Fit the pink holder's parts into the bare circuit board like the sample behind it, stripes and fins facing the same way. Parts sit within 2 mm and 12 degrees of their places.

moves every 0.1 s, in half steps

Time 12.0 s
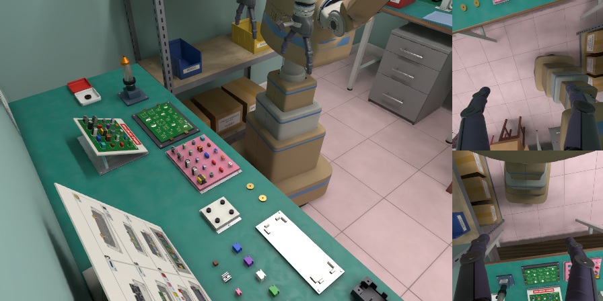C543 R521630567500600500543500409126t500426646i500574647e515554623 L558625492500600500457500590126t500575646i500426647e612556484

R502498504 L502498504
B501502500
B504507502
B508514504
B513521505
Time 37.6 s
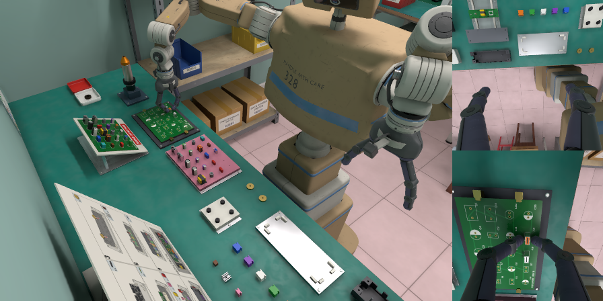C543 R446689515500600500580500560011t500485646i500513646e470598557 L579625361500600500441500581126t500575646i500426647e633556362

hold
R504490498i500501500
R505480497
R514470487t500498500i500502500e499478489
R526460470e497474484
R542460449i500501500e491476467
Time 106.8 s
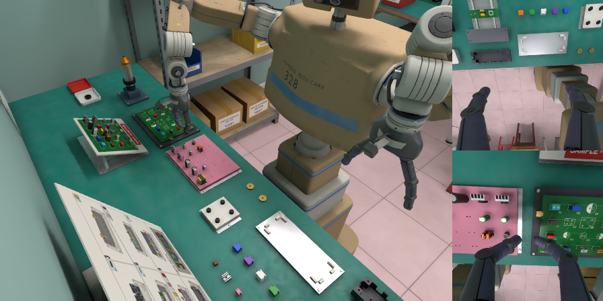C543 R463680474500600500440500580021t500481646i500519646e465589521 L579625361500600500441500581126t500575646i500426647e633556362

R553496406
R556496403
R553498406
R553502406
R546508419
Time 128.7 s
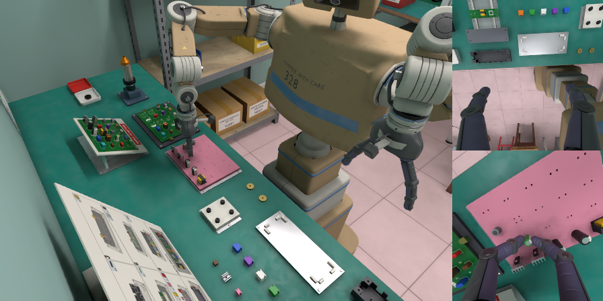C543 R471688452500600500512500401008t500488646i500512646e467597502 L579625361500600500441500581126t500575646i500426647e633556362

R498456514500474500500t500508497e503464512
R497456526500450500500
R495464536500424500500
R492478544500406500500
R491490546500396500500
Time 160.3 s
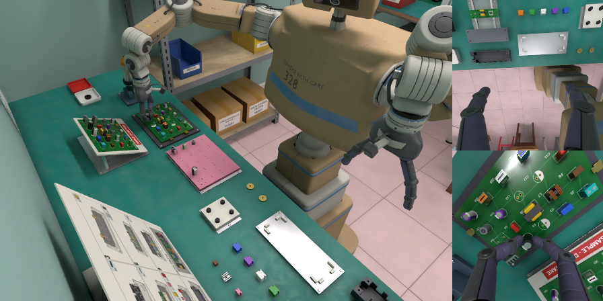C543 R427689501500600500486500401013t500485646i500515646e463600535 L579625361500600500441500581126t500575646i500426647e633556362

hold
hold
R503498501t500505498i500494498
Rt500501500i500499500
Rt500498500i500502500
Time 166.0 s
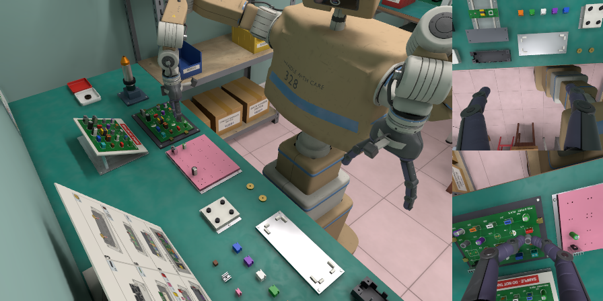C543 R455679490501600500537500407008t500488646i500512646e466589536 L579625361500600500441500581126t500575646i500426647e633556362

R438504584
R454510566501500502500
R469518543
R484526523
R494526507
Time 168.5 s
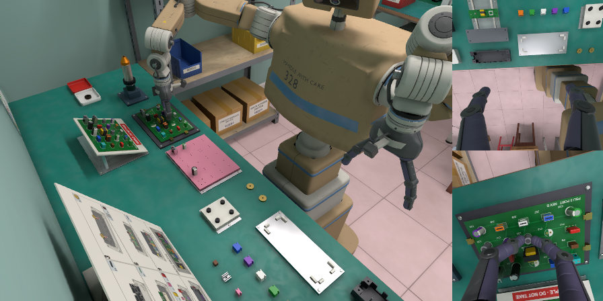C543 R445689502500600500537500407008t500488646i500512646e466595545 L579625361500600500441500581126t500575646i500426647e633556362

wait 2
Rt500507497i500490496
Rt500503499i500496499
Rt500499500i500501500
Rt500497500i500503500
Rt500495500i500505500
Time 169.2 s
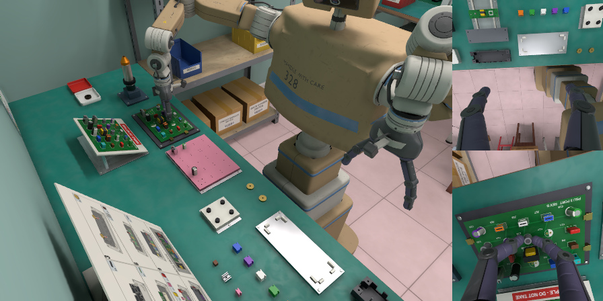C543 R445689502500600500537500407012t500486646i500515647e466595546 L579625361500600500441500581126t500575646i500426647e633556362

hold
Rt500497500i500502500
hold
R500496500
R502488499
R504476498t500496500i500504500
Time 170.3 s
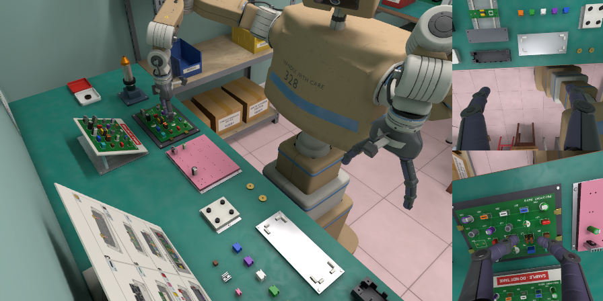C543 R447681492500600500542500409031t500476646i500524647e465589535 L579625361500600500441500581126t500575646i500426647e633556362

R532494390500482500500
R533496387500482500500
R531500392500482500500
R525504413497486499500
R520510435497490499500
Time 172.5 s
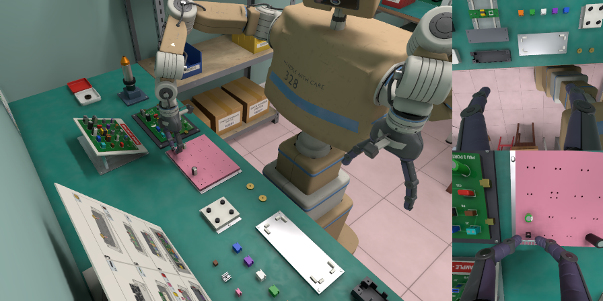C543 R457687455500600500560500420021t500482646i500519647e467594503 L579625361500600500441500581126t500575646i500426647e633556362

Rt500509496i500486495
R502496504t500509497i500487496
R502486504
R502476504
R496464511
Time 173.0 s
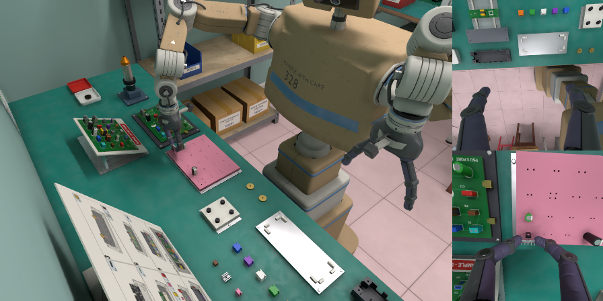C543 R457685455500600500560500420019t500483646i500519646e467592504 L579625361500600500441500581126t500575646i500426647e633556362

R491454522e503470516
R478456543e499470536
R467470566e494480554
R458484584
R452492596
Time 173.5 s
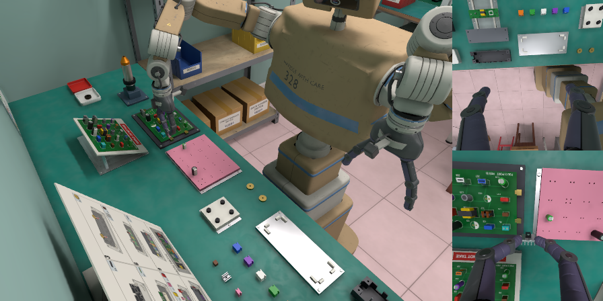C543 R450676468500600500560500420019t500483646i500519646e466586517 L579625361500600500441500581126t500575646i500426647e633556362

R450498601
R449498599
R449498599
R449496599e506502555
R452498596e508500545
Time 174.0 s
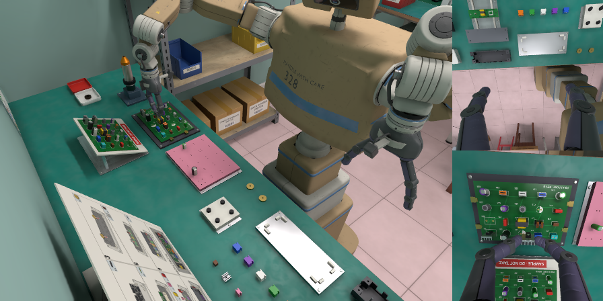C543 R437676493500600499560499420019t500483646i500519646e466587537 L579625361500600500441500581126t500575646i500426647e633556362

R455500592
R463506575
R472516558e498524519
R483524535
R495526513
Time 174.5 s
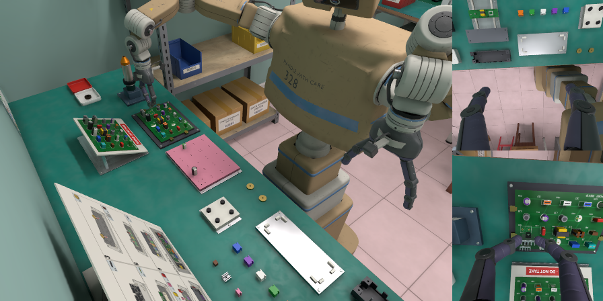C543 R427680513500600500560499420019t500483646i500519646e467591545 L578625361500600500441500581126t500575646i500426647e633556362

R500522504
R503514501
R504506498
hold
hold
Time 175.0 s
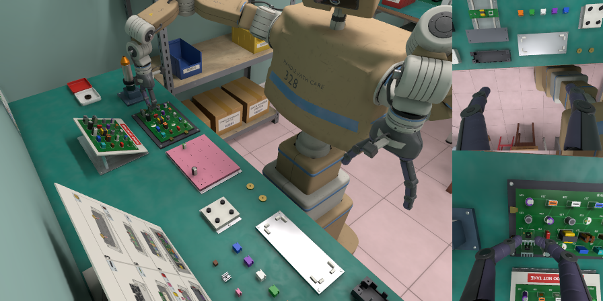C543 R427684514500600500560500420019t500483646i500519646e466594545 L579625361500600500441500581126t500575646i500426647e633556362

hold
R503498501
R501502502
R501506502
R503506501e496516497
R503504501
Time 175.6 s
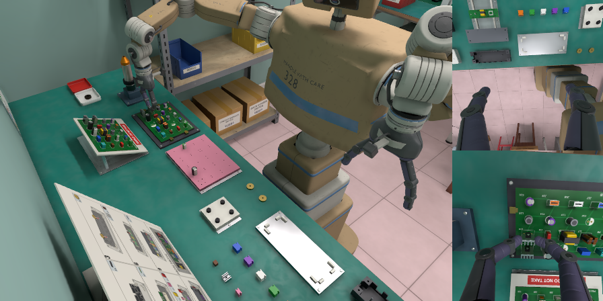C543 R426685514500600500560500420019t500483646i500519646e466595545 L579625361500600500441500581126t500575646i500426647e633556362

R503504501
hold
hold
hold
R502498499
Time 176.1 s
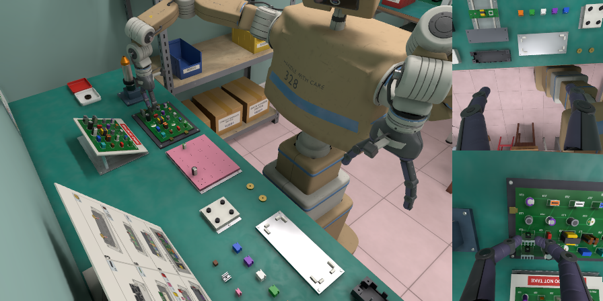C543 R426686514500600500560500420019t500483646i500518646e466596545 L579625361500600500441500581126t500575646i500426647e633556362

R502494499
hold
R504498498
R504502500
R503502501
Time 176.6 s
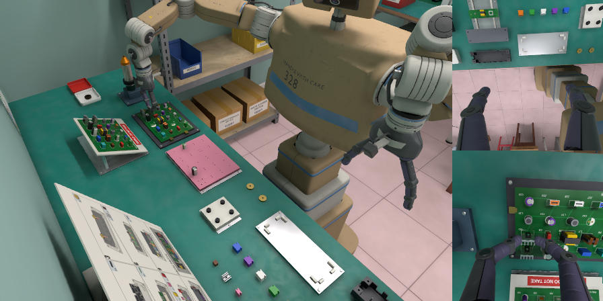C543 R427686514500600500560500420019t500483646i500518646e466596545 L579625361500600500441500581126t500575646i500426647e633556362

hold
R502498499
hold
hold
Rt500506498i500490496
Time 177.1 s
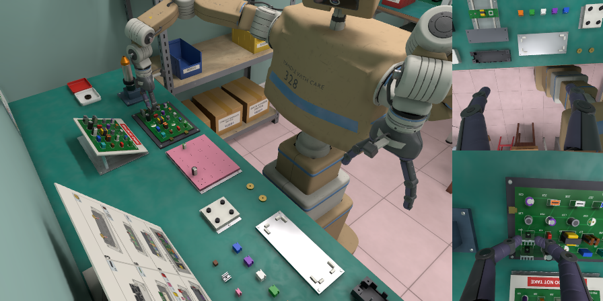C543 R426687514500600500560500420019t500483646i500518646e466596545 L579625361500600500441500581126t500575646i500426647e633556362

Rt500502499i500496499
Rt500499500i500501500
Rt500497500i500503500
Rt500496500i500504500
Rt500497500
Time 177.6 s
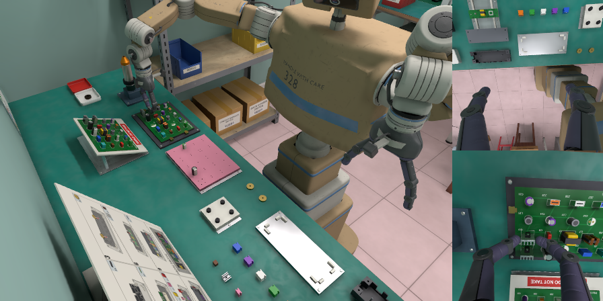C543 R426687514500600500560500420026t500479646i500522647e466596545 L579625361500600500441500581126t500575646i500426647e633556362

Rt500498500
Rt500499500
R503496501t500499500
R503488501
R504478500500502500500
R509470491500504500500
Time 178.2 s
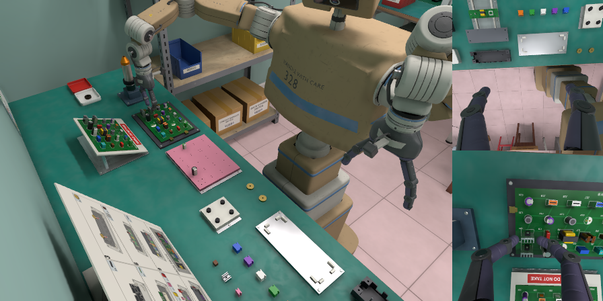C543 R427685514500600500560500420029t500477646i500523647e466595545 L579625361500600500441500581126t500575646i500426647e633556362

R516466482500506500500t500504500i500495500
R530476461500510500500t500503499i500495499
R547488440500516500500t500503500i500497500
R559496424500522500500t500502499i500497499
R567498413500526500500t500501500i500499500
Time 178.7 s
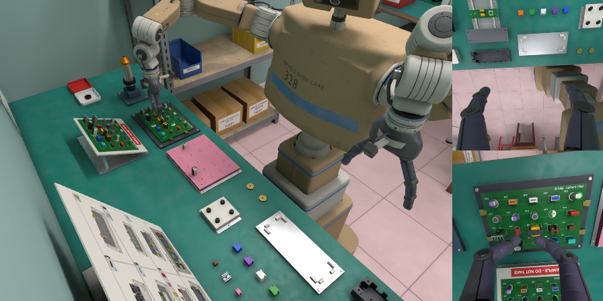C543 R437680498499600500547501412021t500481645i500518646e466593542 L579625361500600500441500581126t500575646i500426647e633556362

R570496409499526498500t500502500i500496499e491494443
R571496407499526498500t500500501i500500501e494480432
R571498407499528498500t500502499i500497499e497482424
R570498409499528498500t500499501i500502501
R567500413499526498500t500499500
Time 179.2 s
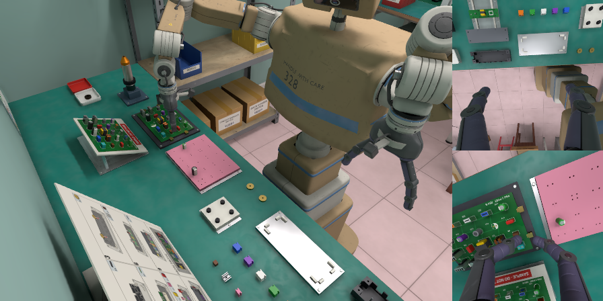C543 R456680473500600501524501403019t500482646i500517646e464590524 L579625361500600500441500581126t500575646i500426647e633556362

R561504423498524501500
R549514439498518501500i500501500
R531522459499512498500
R517528481499506498500
R506530495
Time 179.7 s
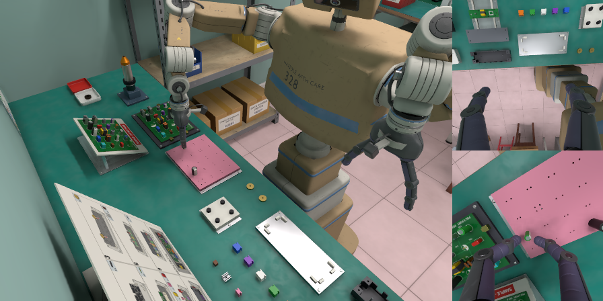C543 R465685461500600501512501401021t500481646i500518647e465594510 L579625361500600500441500581126t500575646i500426647e633556363

R501524502
R501516502
R501506502
hold
hold
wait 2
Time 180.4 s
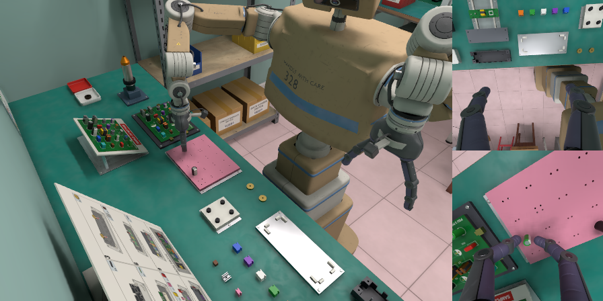C543 R465689461500600500512500401021t500481646i500518647e465597509 L579625361500600500441500581126t500575646i500426647e633556362

R500498504
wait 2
R501498502
hold
Rt500504500i500495500
hold
Rt500504500i500495500
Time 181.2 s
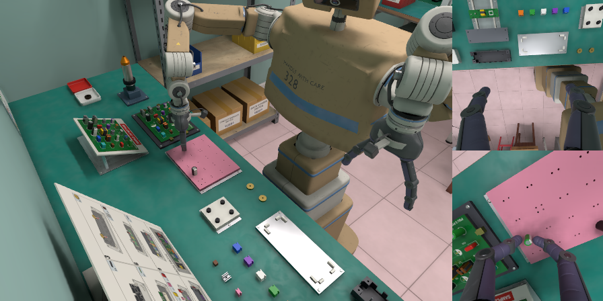C543 R465689461500600500512500401015t500484646i500515647e465597509 L579625361500600500441500581126t500575646i500426647e633556362

Rt500504500i500495500
Rt500504500i500495500
Rt500499500i500499500
Rt500502499i500495498
Rt500506497i500490495
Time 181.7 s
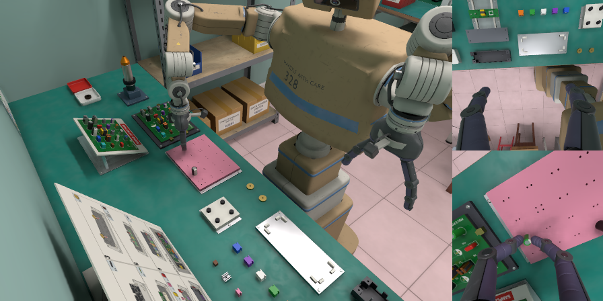C543 R465689461500600500512500401011t500485646i500513647e465597509 L579625361500600500441500581126t500575646i500426647e633556362

Rt500509496i500487494
R501488502i500489495
R500476504i500489495e503482501
R496462515e503470512
R491454528e502464528
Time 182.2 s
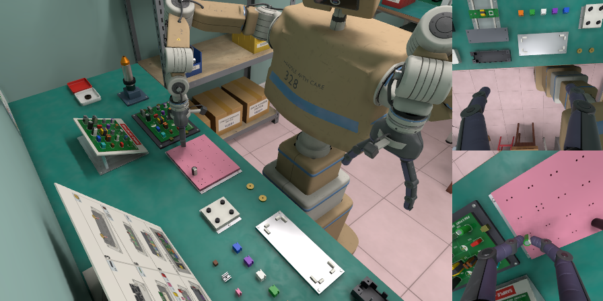C543 R465686461500600500512500401008t500487645i500511646e465593511 L579625361500600500441500581126t500575646i500426647e633556362

R478458557e501464553
R466470582e498474576
R458484599e499492591
R457496606e502504594
R463508595500502500500e505512577
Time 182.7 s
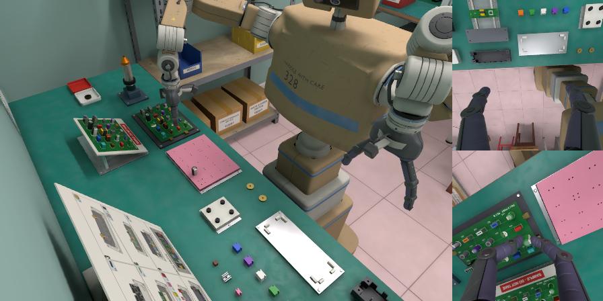C543 R456679481500600500512500401008t500487645i500511646e465589533 L579625361500600500441500581126t500575646i500426647e633556362

R471516575
R484524545
R493526519
R498522505
R502514499
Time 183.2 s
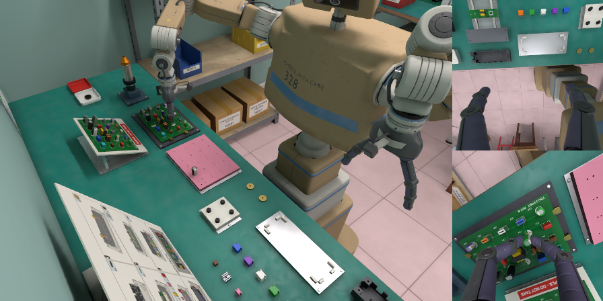C543 R451685495500600500511500401008t500487645i500511646e466593541 L579625361500600500441500581126t500575646i500426647e633556362

R503506501
R503500501
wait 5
R502496499
hold
hold
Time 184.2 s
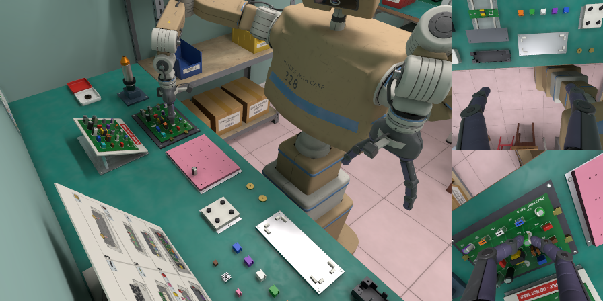C543 R451686494500600500511500401008t500487645i500511646e465593541 L579625361500600500441500581126t500575646i500426647e633556362

hold
R503500501
R503504501
R502508499
R502506499
R503504501
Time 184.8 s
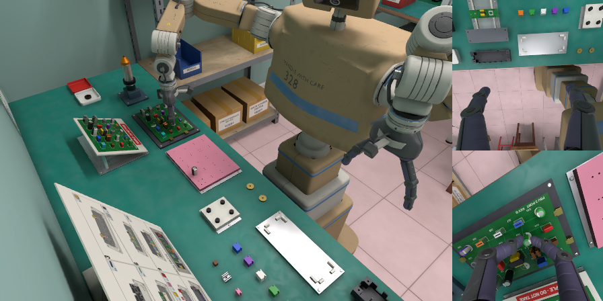C543 R451688494500600500511500401008t500487645i500511646e465594540 L579625361500600500441500581126t500575646i500426647e633556362

R503504501
R503504501
hold
hold
Rt500506498i500491497
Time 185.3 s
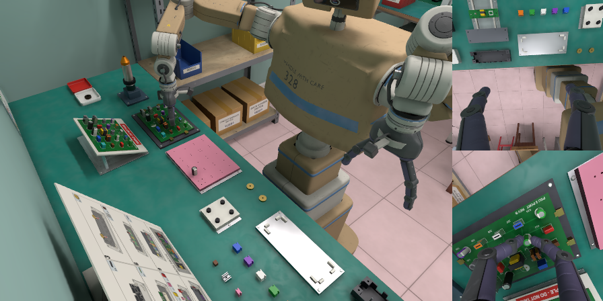C543 R451689494500600500511500401008t500487645i500511646e465595540 L579625361500600500441500581126t500575646i500426647e633556362

Rt500502499i500496499
Rt500499500i500501500
Rt500497500i500503500
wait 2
R501496502i500503500
R501488502t500499500
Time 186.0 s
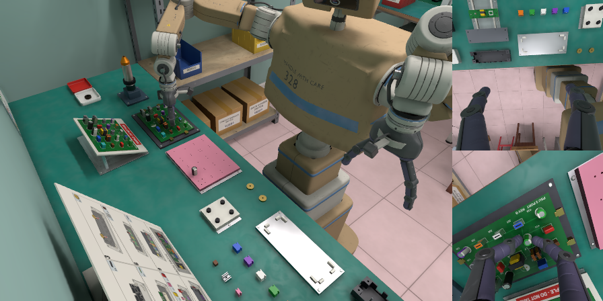C543 R451689494500600500511500401015t500484645i500515646e465595540 L579625361500600500441500581126t500575646i500426647e633556362

R502476499
R505464496
R507458488t500496501i500504501
R516466464t500496501i500504500
R526478439
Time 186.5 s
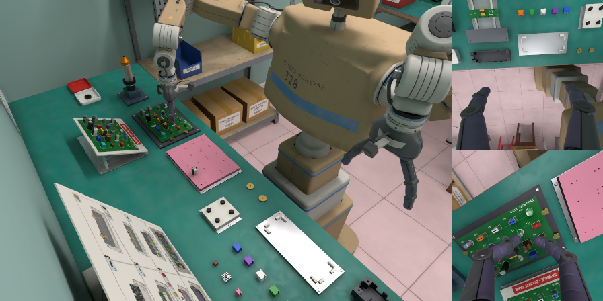C543 R453681489500600500511500401023t500480646i500519647e465591538 L579625361500600500441500581126t500575646i500426647e633556362

R535490415i500502500
R542496401t500499500
R546498392
R548498387
R546496387e523496385
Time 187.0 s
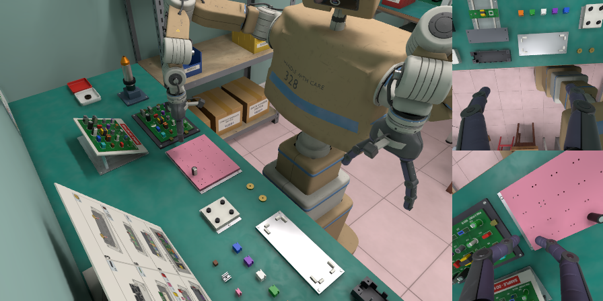C543 R464680460500600501511501401025t500478646i500521647e465590513 L579625361500600500441500581126t500575646i500426647e633556362

R547496389
R545496390
R543500398
R536504417
R526510439498498501500
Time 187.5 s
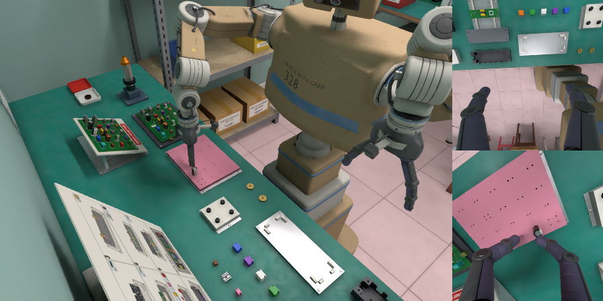C543 R475681433500600501511501401025t500478646i500521647e476592485 L579625361500600500441500581126t500575646i500426647e633556362

R513518467
R507524486
R502522499
R499514503
hold
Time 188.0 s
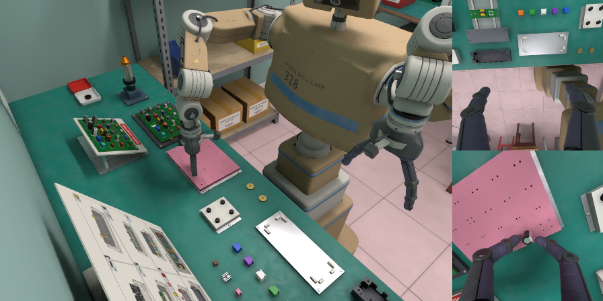C543 R476686430500600500512500401025t500478646i500521647e479596480 L579625361500600500441500581126t500575646i500426647e633556362

R502500504
R502498504500500500500
hold
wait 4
R500498504
hold
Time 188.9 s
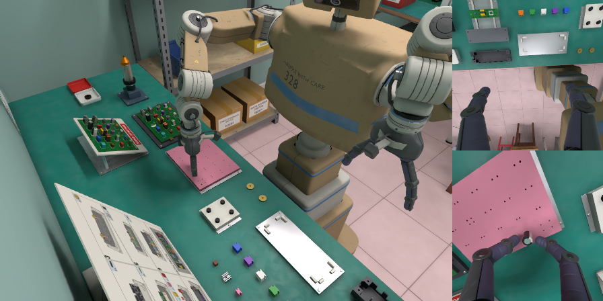C543 R476687430500600500512500401025t500478646i500521647e479596480 L579625361500600500441500581126t500575646i500426647e633556362

hold
hold
Rt500505500i500495500
hold
Rt500505500i500495500
Rt500505500i500495500
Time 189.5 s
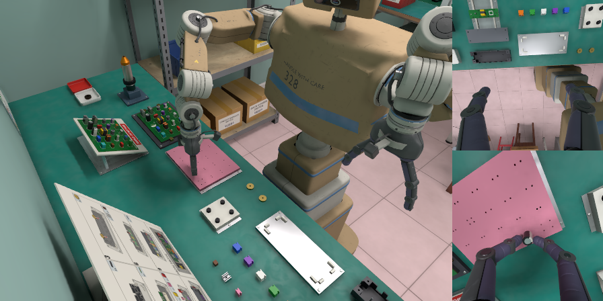C543 R476687430500600500512500401017t500483646i500517647e479596480 L579625361500600500441500581126t500575646i500426647e633556362

Rt500505500i500495500
Rt500502499i500496499
Rt500505497i500491496
Rt500508496i500486494
R500492504
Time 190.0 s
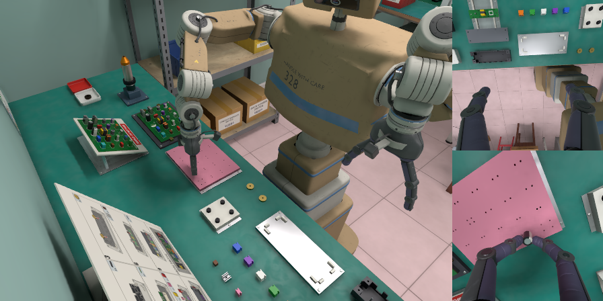C543 R476687430500600500512500401013t500485646i500514647e479596480 L579625361500600500441500581126t500575646i500426647e633556362

R502482504t500509497
R497470508
R491458518
R479456534
R460462561e473468555
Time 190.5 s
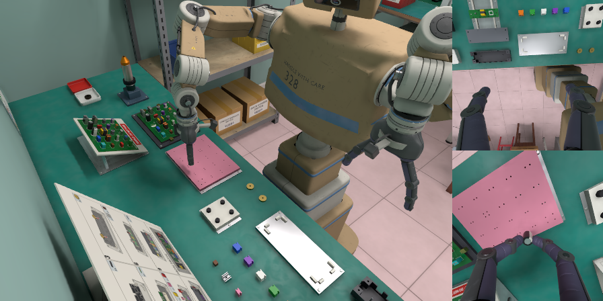C543 R473678435500600500512500401013t500485646i500514646e477591485 L579625361500600500441500581126t500575646i500426647e633556362

R444476584e468466573
R432488600e467472584
R429494607e468486588
R427496607e473496588
R427498607e478506584
